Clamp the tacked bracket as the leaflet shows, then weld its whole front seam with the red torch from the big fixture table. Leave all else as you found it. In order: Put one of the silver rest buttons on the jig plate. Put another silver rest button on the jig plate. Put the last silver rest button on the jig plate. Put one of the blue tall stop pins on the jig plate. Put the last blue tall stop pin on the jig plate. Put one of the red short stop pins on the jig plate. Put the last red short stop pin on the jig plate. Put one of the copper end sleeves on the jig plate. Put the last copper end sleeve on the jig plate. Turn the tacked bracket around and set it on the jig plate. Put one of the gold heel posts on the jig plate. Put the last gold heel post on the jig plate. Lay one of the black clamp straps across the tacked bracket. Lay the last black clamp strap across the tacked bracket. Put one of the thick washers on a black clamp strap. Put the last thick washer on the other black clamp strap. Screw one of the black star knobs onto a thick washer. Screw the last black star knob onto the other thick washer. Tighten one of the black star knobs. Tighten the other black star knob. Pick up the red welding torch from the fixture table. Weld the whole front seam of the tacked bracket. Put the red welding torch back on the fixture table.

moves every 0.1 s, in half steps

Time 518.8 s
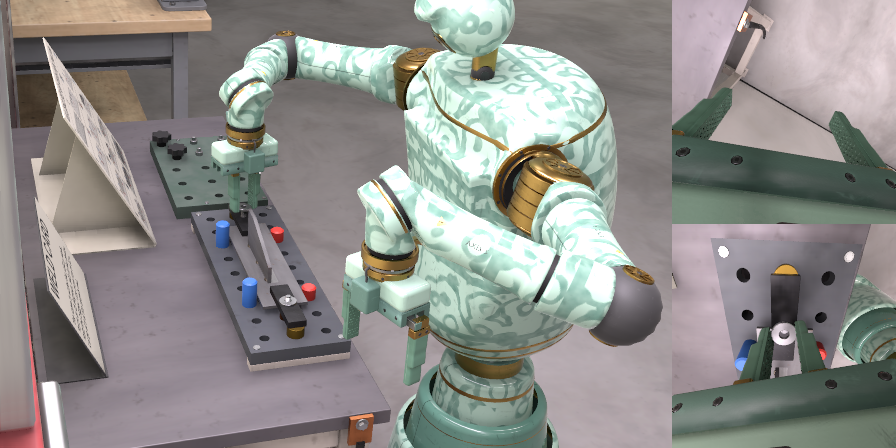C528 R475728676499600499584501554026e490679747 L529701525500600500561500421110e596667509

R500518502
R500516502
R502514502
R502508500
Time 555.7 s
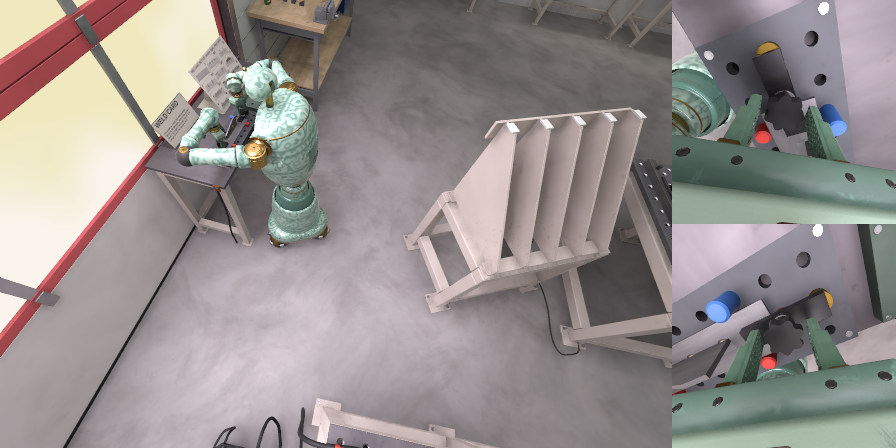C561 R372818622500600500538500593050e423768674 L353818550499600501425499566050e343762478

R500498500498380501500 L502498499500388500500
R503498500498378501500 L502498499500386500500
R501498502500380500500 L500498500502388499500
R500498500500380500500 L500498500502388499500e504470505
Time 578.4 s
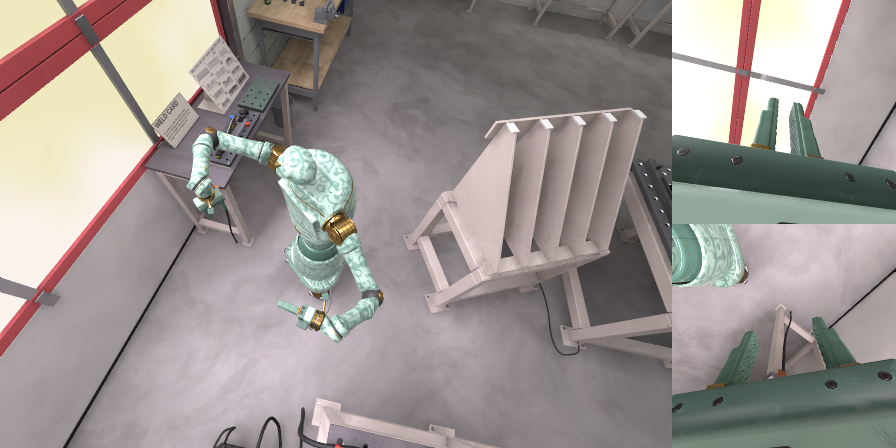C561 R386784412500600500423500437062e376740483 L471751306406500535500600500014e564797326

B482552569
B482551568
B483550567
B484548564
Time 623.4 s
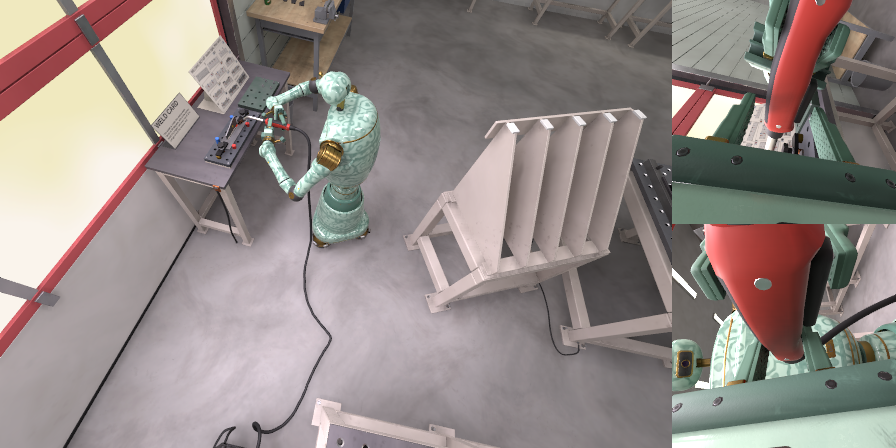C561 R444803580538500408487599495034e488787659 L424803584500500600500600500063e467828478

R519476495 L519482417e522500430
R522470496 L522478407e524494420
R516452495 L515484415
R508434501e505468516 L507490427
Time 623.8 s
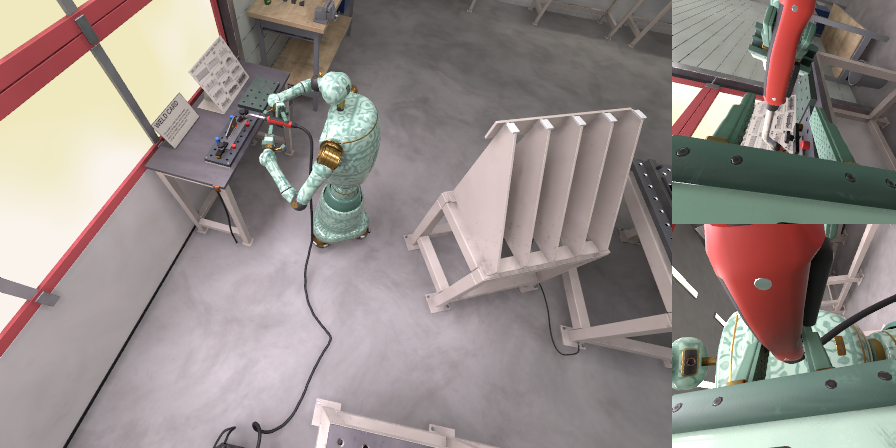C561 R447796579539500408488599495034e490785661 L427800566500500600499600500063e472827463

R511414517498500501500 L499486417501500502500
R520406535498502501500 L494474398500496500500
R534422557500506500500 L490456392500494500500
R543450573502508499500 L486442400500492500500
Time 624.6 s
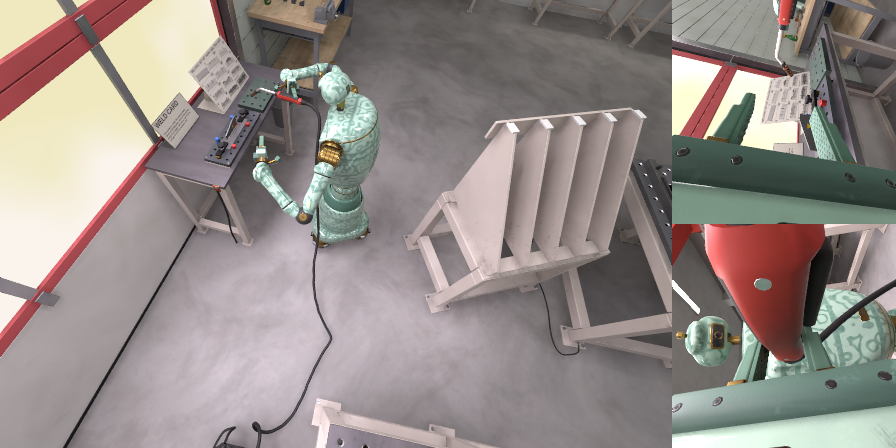C561 R462775605527504404489599501034e515771678 L421780525488501599500600499063e480812433

R542476574500506500500 L480430402500488500500
R534480560499504498500 L479430405503490500500
R518486534 L480432402503490500500
R507492512 L479432400500488500500
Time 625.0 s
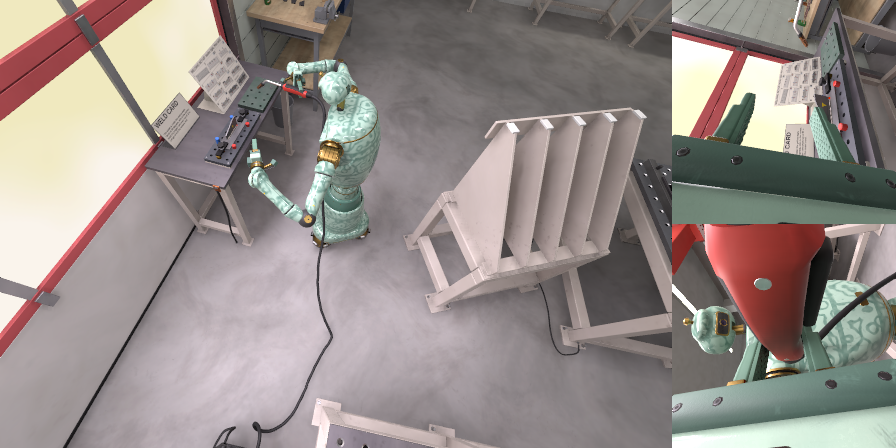C561 R468772616524504403490600502034e526768681 L417765504480500598500600500063e484802424

L479430400500488500500
L481432406502490499500e497482492
R501496502498500501500 L486444420502492499500e492492499
L489460440501492502500
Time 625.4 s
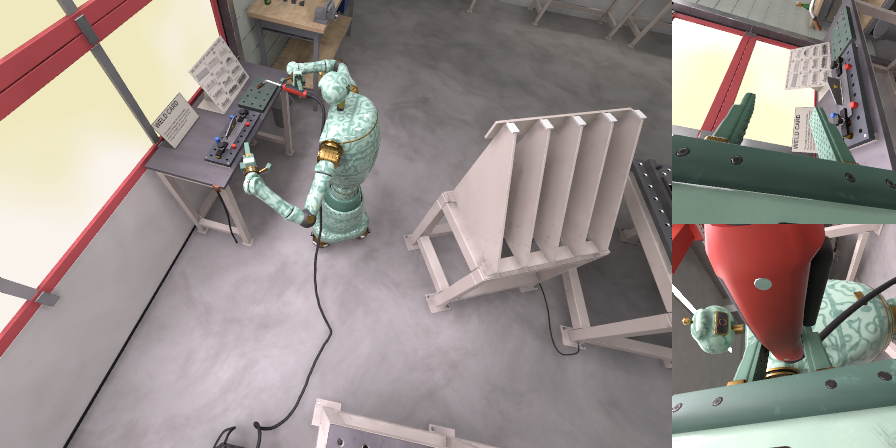C561 R467772616524505403490599503034e526768681 L413753486473500596501600500063e485796420

L494476466
hold
hold
hold
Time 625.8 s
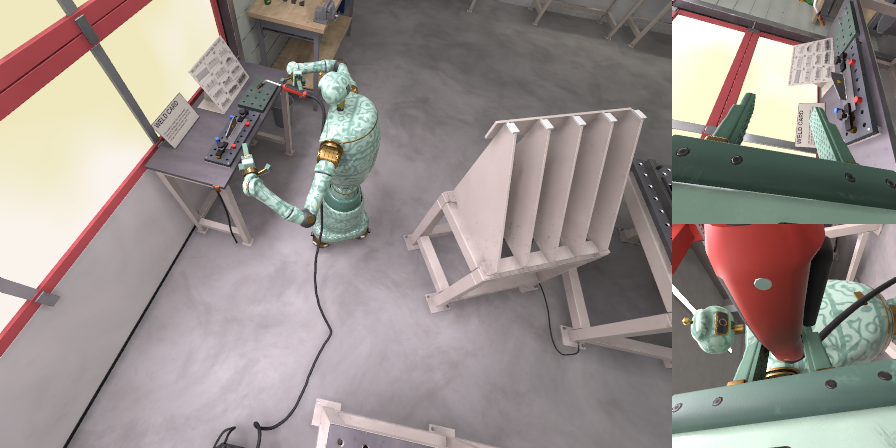C561 R467772616524505403490599503034e526768681 L412751484472500596500600500063e484795420

L502498499
hold
hold
hold
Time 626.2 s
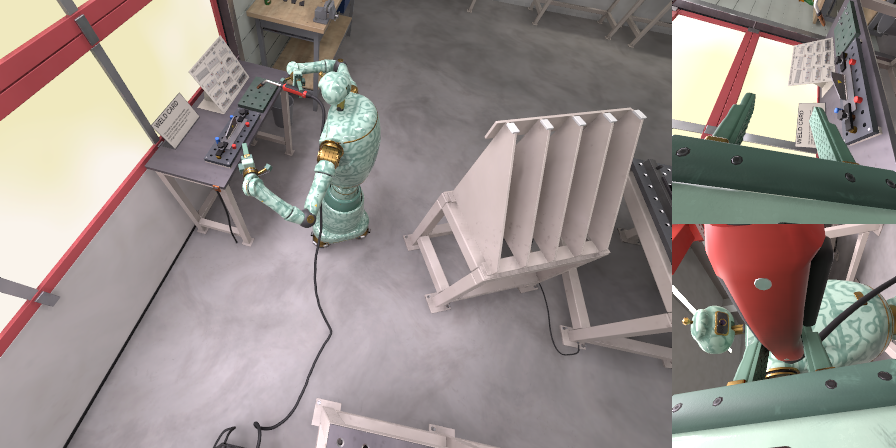C561 R467772616524505403490599503034e526768681 L412751484472500596500600500063e484795420

hold
hold
hold
hold
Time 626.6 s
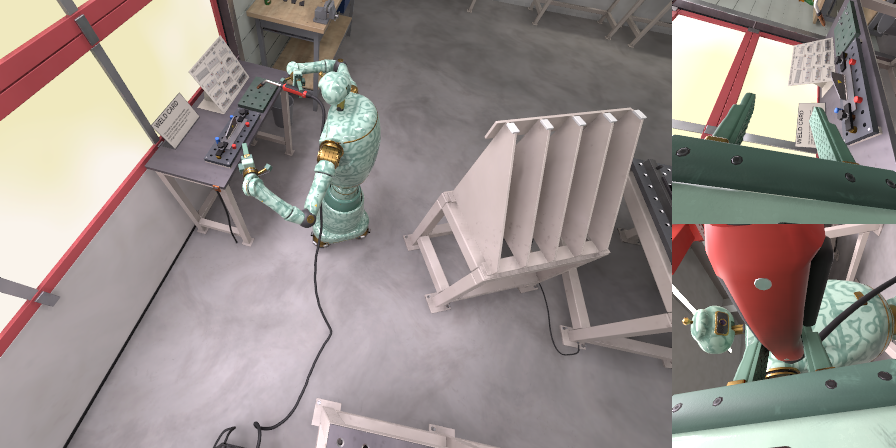C561 R467772616524505403490599503034e526768681 L412751484472500596500600500063e484795420

hold
B500501501
B502504504
B504508509
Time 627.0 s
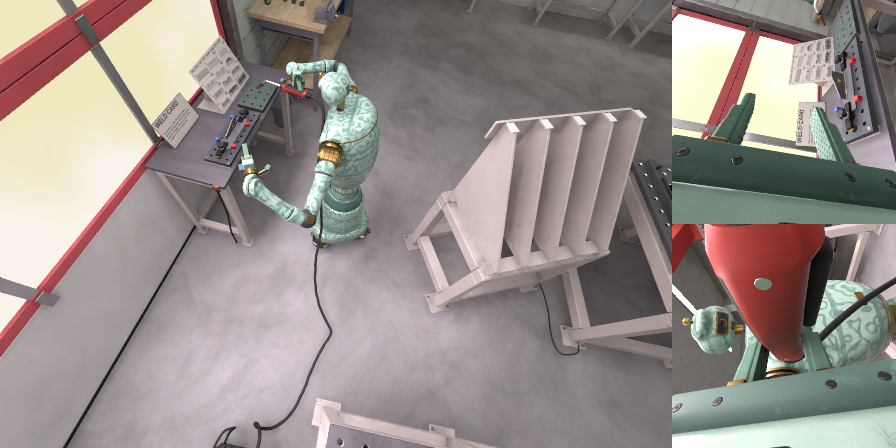C561 R466772614525505403490599502034e525768680 L412751482471500596500600500063e485795419

B506513514
B507518518
B509522522
B511527528
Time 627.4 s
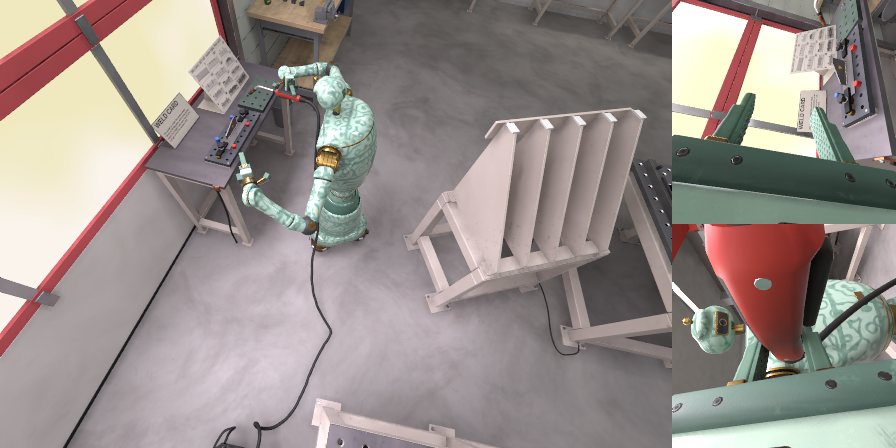C561 R457772603530505405490599502034e513768673 L411751467466500594500600500063e486795410

B513532533
B514535536
B516539540
B517543544
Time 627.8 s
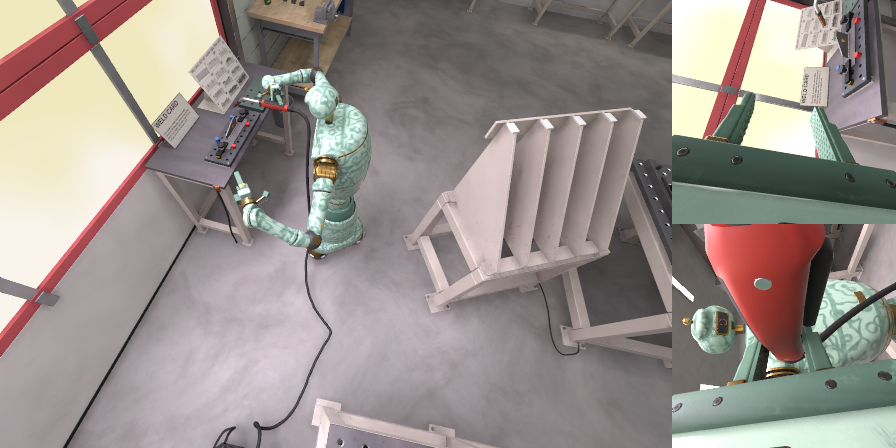C561 R440772578541505409490600501034e490768656 L410751439455500589500600500063e491795391

B518547548
B519550551
B521555555
B522557557
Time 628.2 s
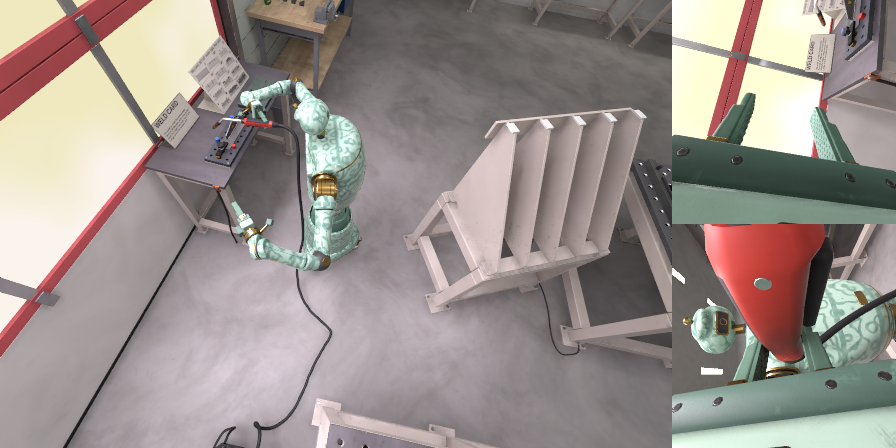C561 R423772542555504417490600499034e461768627 L414751399442500581500600500063e502795366

B523561561
B523562563
B523564565
B524567568
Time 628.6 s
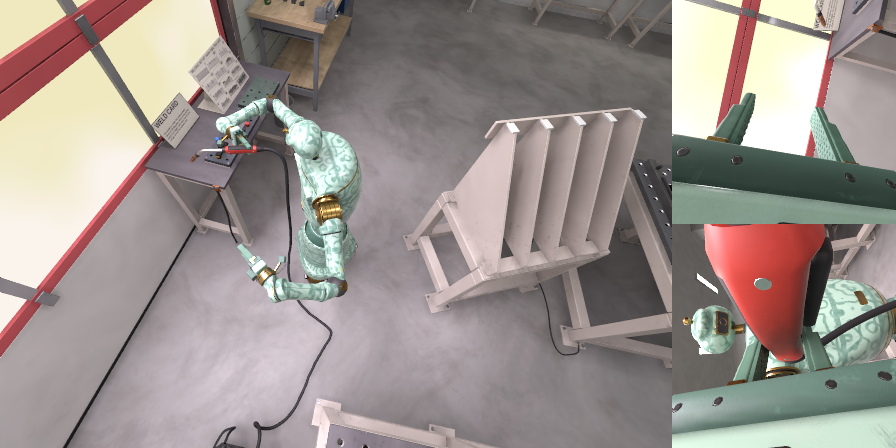C561 R409772495570505429491600497034e430768586 L428751353428500569500600500063e520795337

R505494496 B525567568
B526570571
B526571572
B526571572
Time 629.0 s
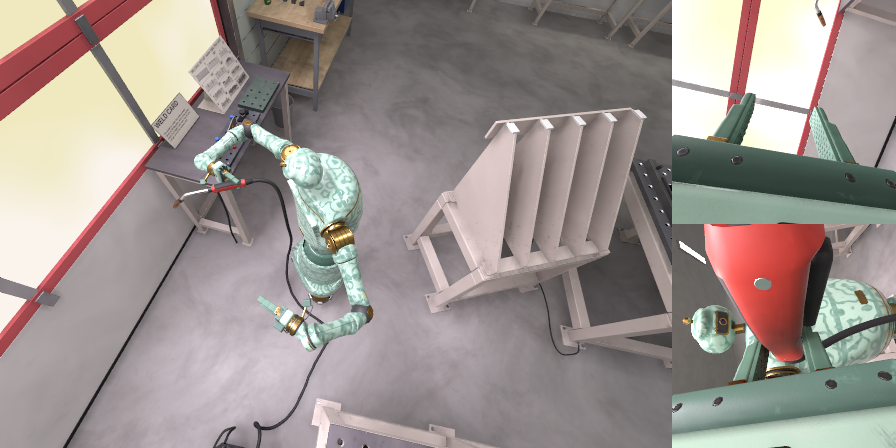C561 R405772440584505445492600496034e407768535 L453751305415500552500600500063e546795310

B526571572
B525571572
B526573573
B526572572
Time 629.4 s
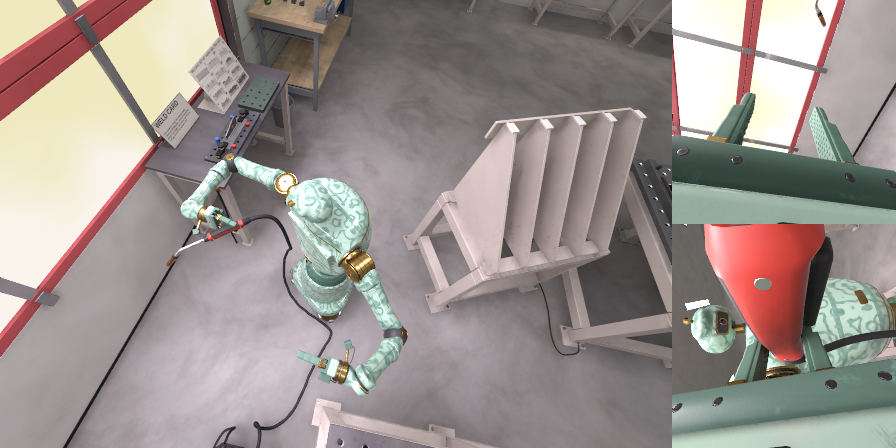C561 R413772385593505465493600494034e394768477 L489751264405500532500600500063e579795288

B525569570
B525568569
B525568568
B524566566
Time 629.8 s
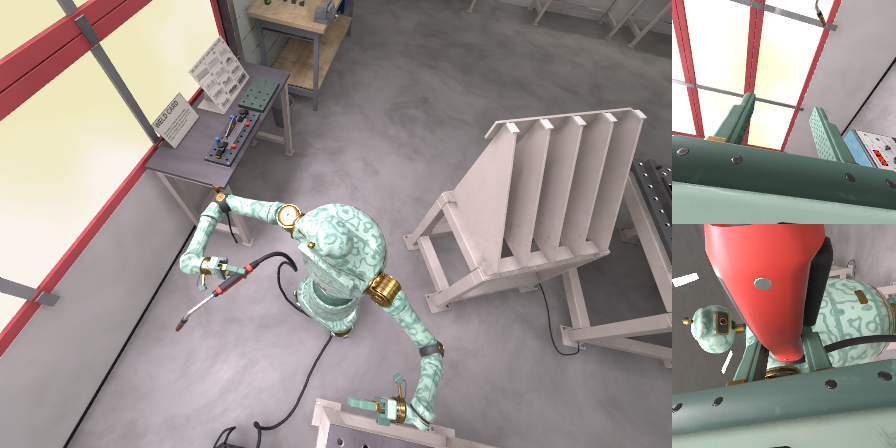C561 R431772335599505484494600493034e394768421 L530751232401500513500600500063e614795274

R504494499497502500500 B523563564
B523561563
B522557559
B521555556
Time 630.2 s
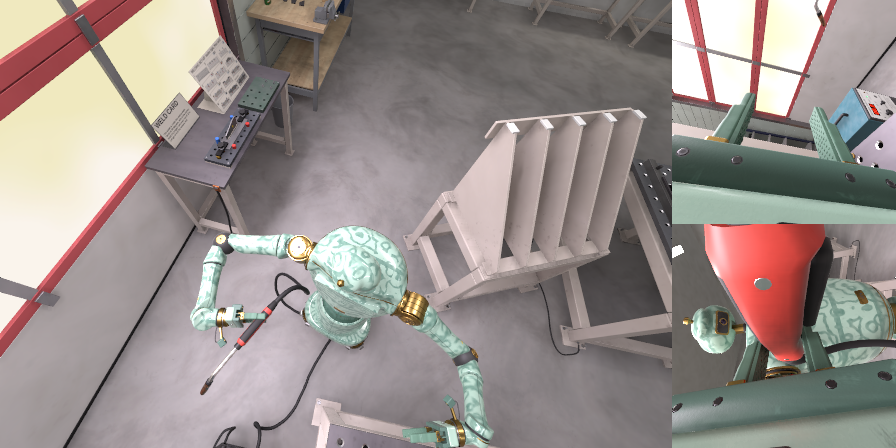C561 R455772295600505502496600492034e403768372 L572751212400500494500600500063e646795268

B520553553
B519549549
B518546547
R501496502 B516541542
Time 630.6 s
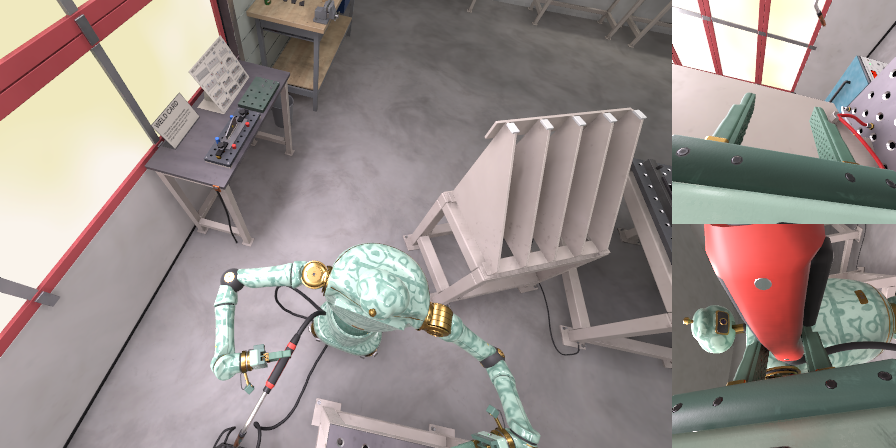C561 R480772267598505517497600491034e418768334 L607751201402500480500600500063e674795268

B515538539
B513534534
B512528529
B510524525
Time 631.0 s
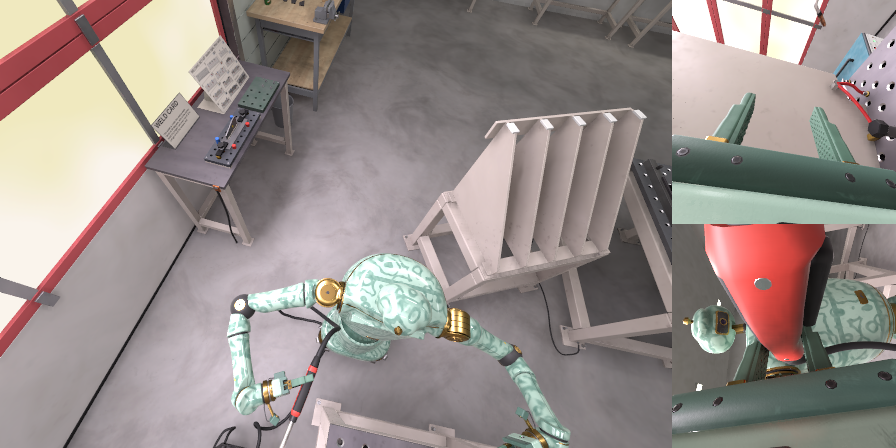C561 R499772250596505526498600491034e431768309 L632751197404500470500600500063e693795270

B508520521
B507516516
B505511512
B503506507
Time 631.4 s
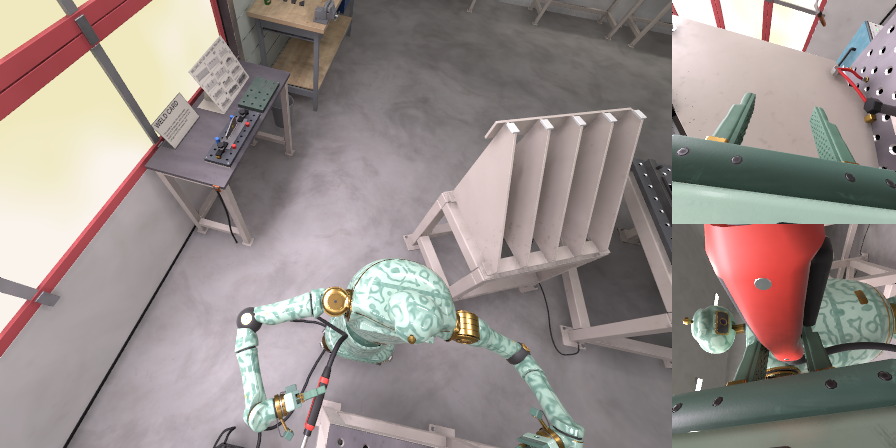C561 R508772242595505531498600491034e438768298 L643751195406500466500600500063e702795272

hold
hold
hold
hold
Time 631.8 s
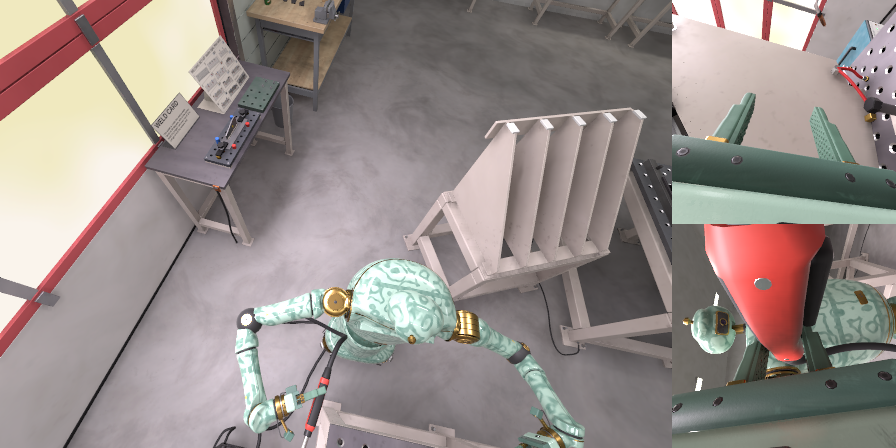C561 R508772242595505531498600491034e439768297 L643751195406500466500600500063e702795272

R501496502
hold
hold
hold
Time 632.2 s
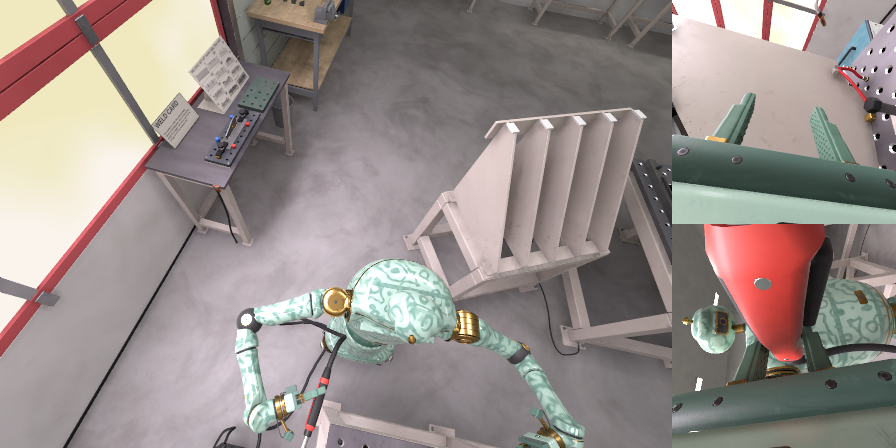C561 R507772243595505531498600491034e439768297 L643751195406500466500600500063e702795272

hold
hold
R505498504489496509500
R512502506479488519500
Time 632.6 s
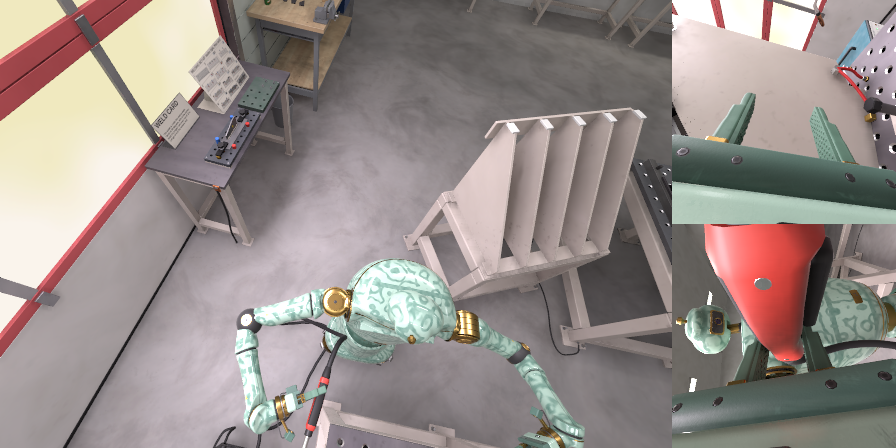C561 R508773243594511533493599486034e439768296 L643751196406500466500600500063e702795272

R519506508468480530500
R519510508464476538500
R518512504459474542500
R519512498459472542500
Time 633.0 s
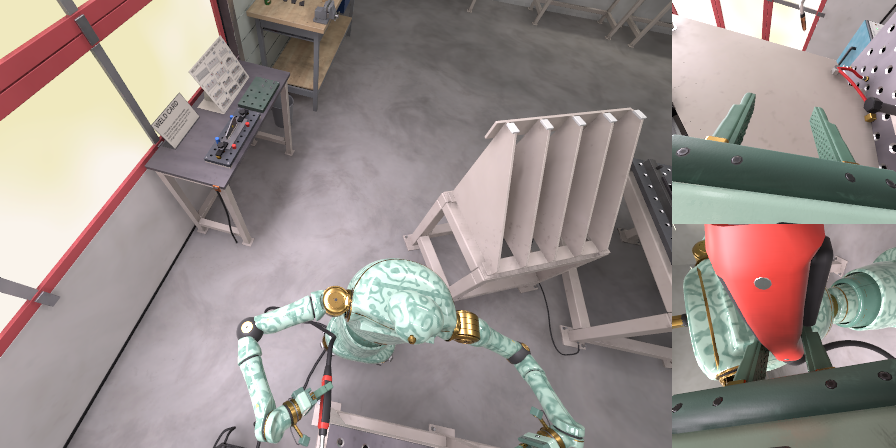C561 R512776244578547542471586458034e441764288 L643751196406500466500600500063e702795272

R521512488459470542500
R524514476462468542500
R523516462465464543500e546450422
R518516451468462540500e556440422
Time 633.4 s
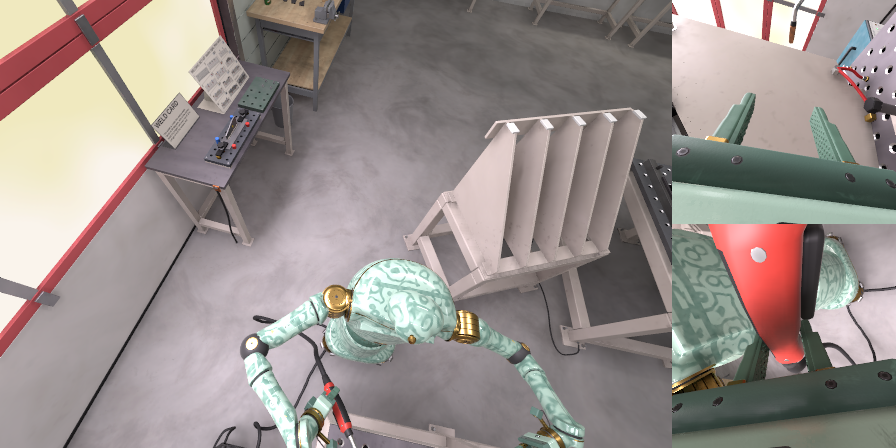C561 R516780238546578543461560430034e448756273 L643751195406500466500600500063e702795272

R514516446469462542500
R513516442467462543500
R512524437474466538500
R509520430480470533500
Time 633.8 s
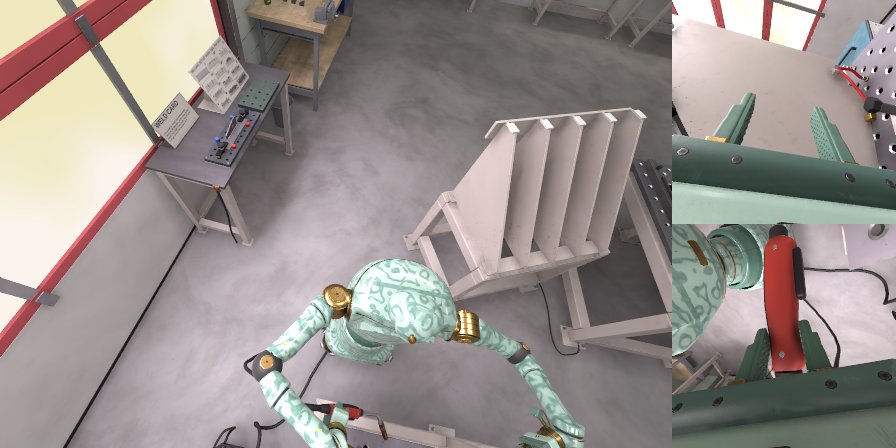C561 R519786225509594532470533411033e461744259 L643751196406500466500600500063e702795272

R505520418480476530500
R506524412479478529500
R504526414479478529500
R502526415479478529500
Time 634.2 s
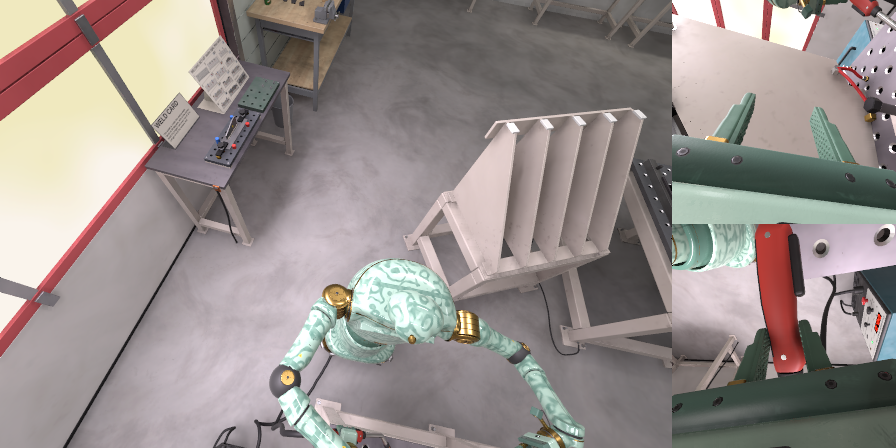C561 R520792207484597519483516403034e476738250 L643751196406500466500600500063e702795272

R503522422480482526500
R504516439484484522500
R500506464491492515500
hold
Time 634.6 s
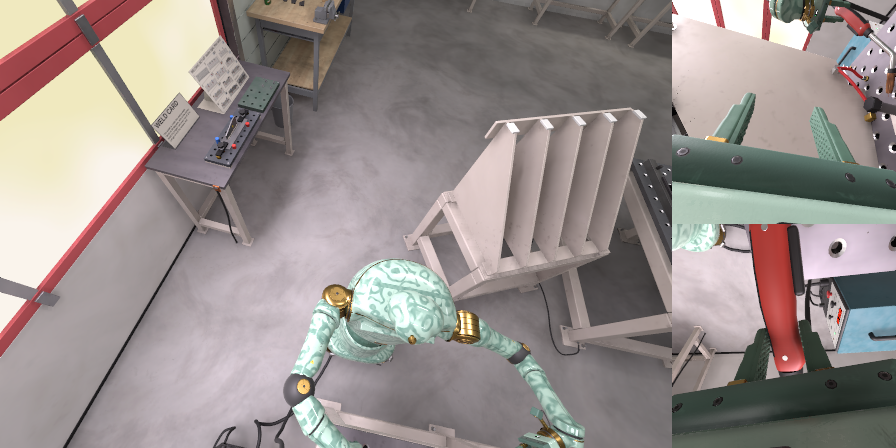C561 R520795195472596508491506401033e487738245 L643751195406500466500600500063e702795272

R498496501
hold
hold
hold
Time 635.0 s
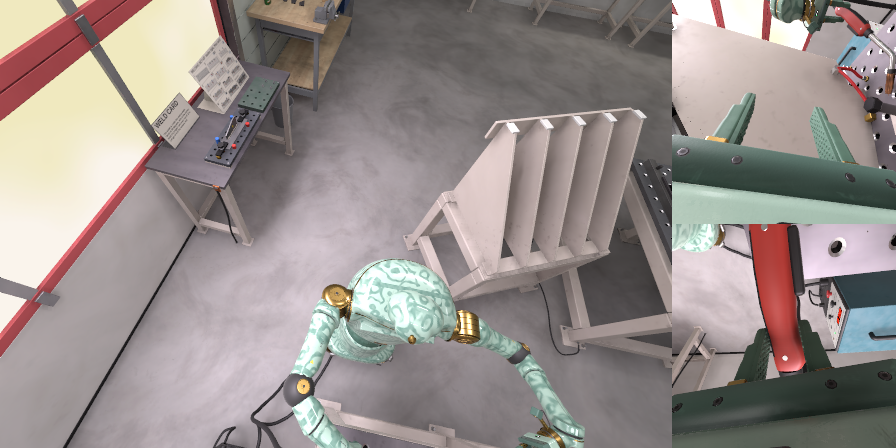C561 R520796195472596508491506401033e486738245 L643751195406500466500600500063e702795272

hold
hold
hold
hold
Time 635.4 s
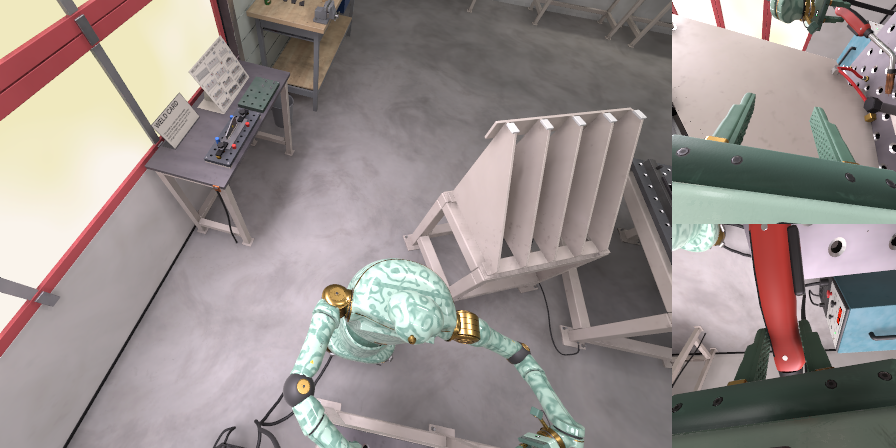C561 R520796195472596508491506401033e487738245 L643751195406500466500600500063e702795272

hold
hold
hold
hold
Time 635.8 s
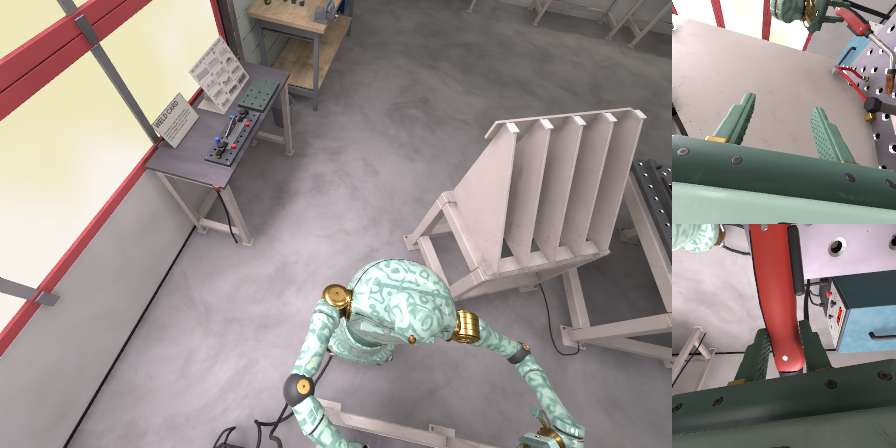C561 R520796195472596508491506401033e487738245 L643751195406500466500600500063e702795272

hold
hold
hold
hold
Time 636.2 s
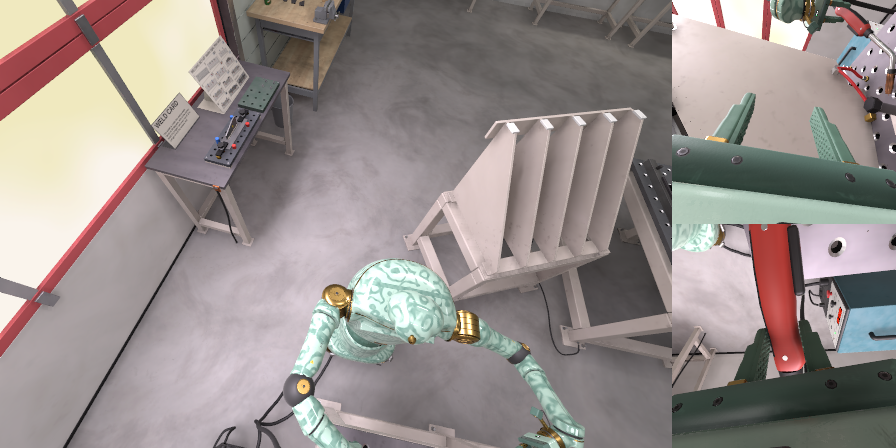C561 R520796195472596508491506401033e487738245 L643751195406500466500600500063e702795272

hold
R521496494
R542500485
R557504479
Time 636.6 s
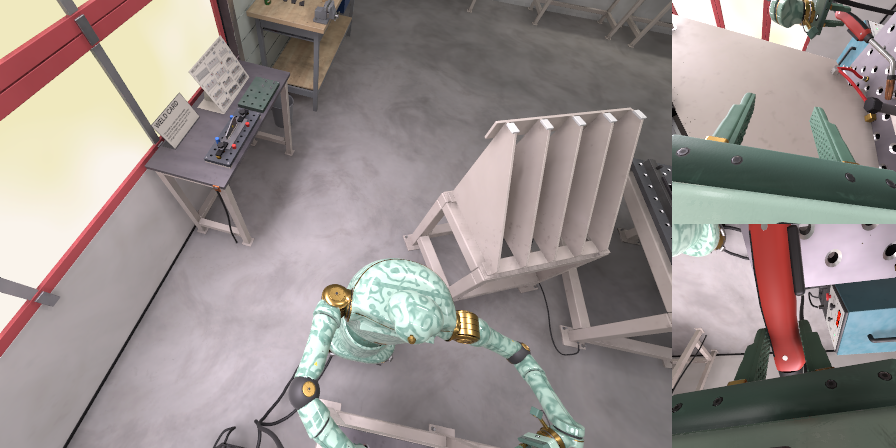C561 R525796193472596508490506401034e491739243 L643751195406500466500600500063e702795272

R558510478
R547520482
R533532487
R511540494
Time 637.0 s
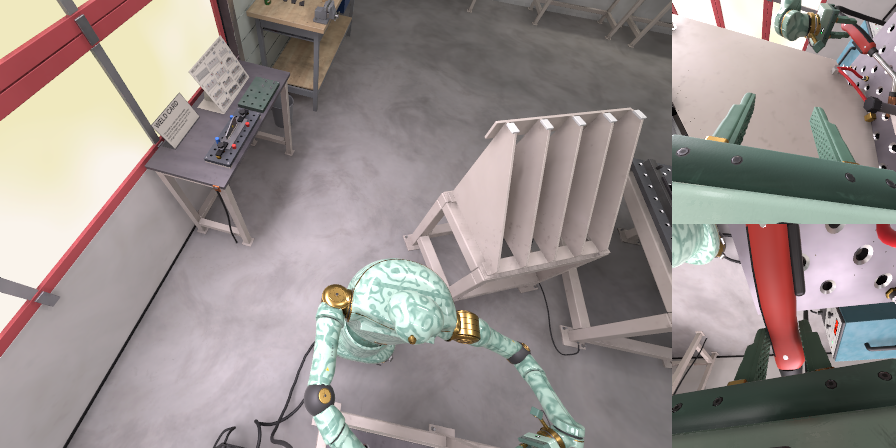C561 R534803189471595508490506401033e502743239 L643751195406500466500600500063e702795272

R494544502
R484546505
R482548506
R485548507e480540497
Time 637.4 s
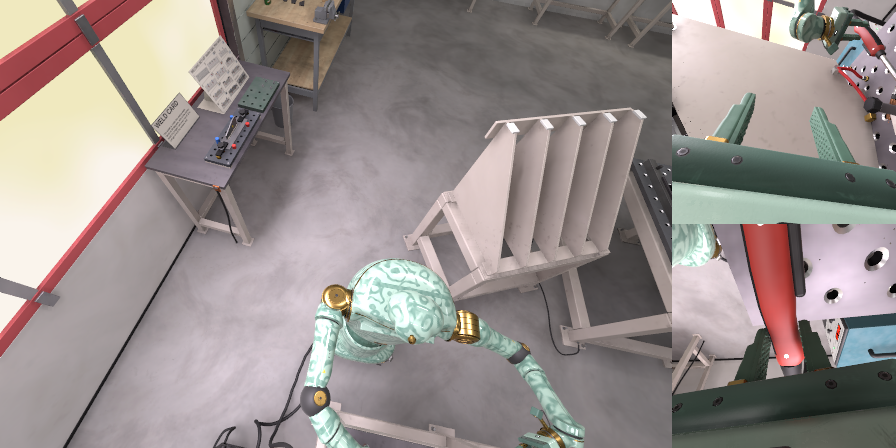C561 R531815189471595508490505401033e499750238 L643751195406500466500600500063e702795272

R489548506e486540498
R489548506e492532499
R489546506
R492542506
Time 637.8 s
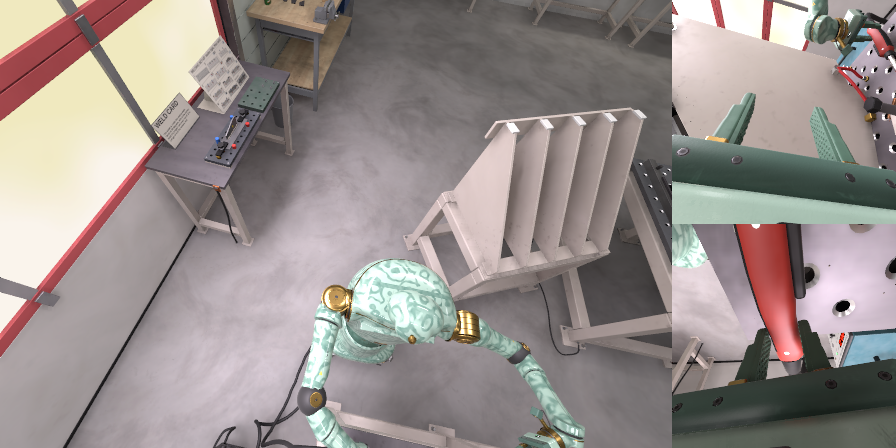C561 R529826190471595508490506401033e496758238 L643751195406500466500600500063e702795272

R494538502
R497530502
R500528503
R500526503
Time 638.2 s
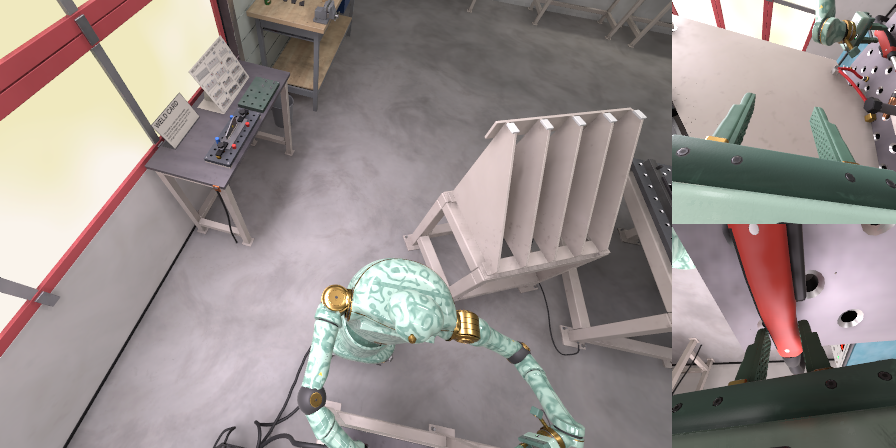C561 R528832190471595508490505401032e496762238 L643751196406500466500600499063e702795272

R500536503
R500538503
hold
R499498496500500500500
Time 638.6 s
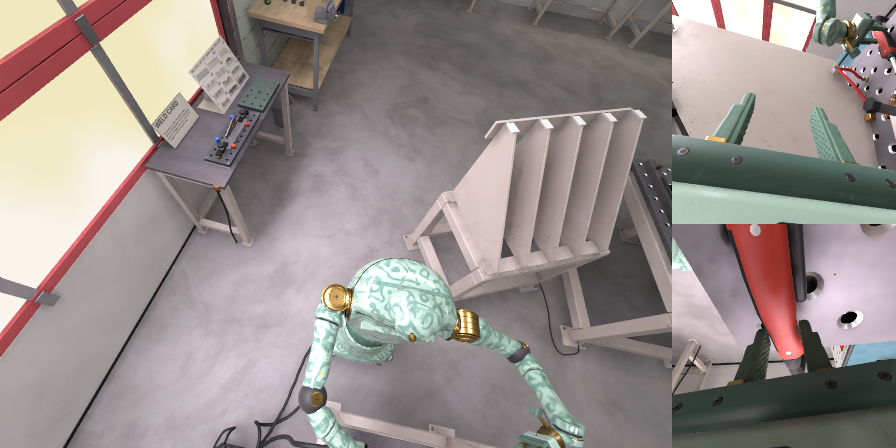C561 R528833190471595507490505401034e497763237 L643751196406500466500600500063e702795272

L499500496
hold
hold
hold
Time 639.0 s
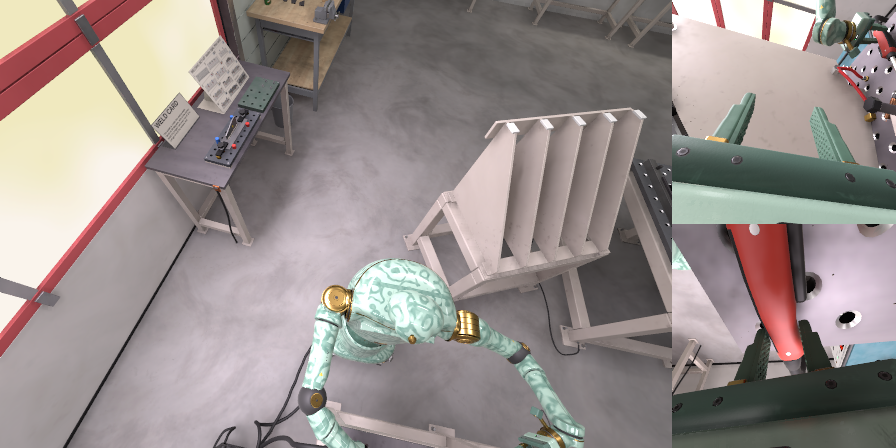C561 R528832189471595508490505401033e497762237 L643751196406500466500600500063e702795272

hold
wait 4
R501500502
R501502502
R501502502
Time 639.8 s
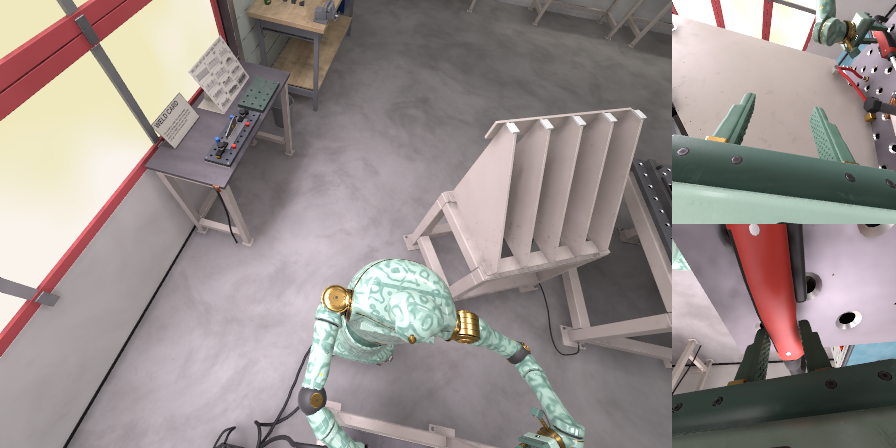C561 R528832189471595508490505401033e497762237 L643751196406500466500600500063e702795272

hold
hold
R498504501500500500529
hold
